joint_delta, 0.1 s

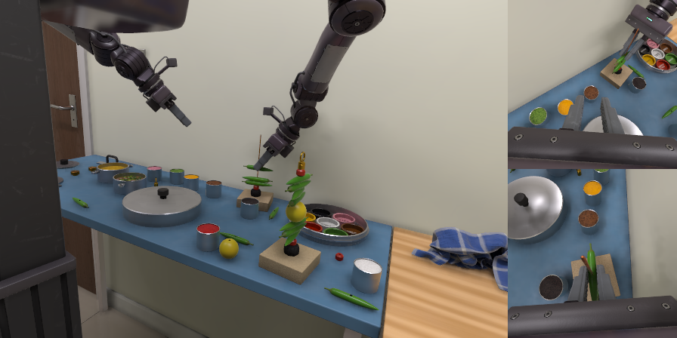R joints 71 18 -111 58 -41 28 31, 514 -10 948, -16 55 -82, 96 28 0, 13. L joints 7 82 -56 135 -2 -31 65, 387 182 1067, 60 -35 -72, -50 -87 0, 25. Torso joints 944. Base. Camera -233 -510 1188, 79 55 -27, 59 -81 7

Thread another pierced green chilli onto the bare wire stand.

R479479493460512507489497 B500500500
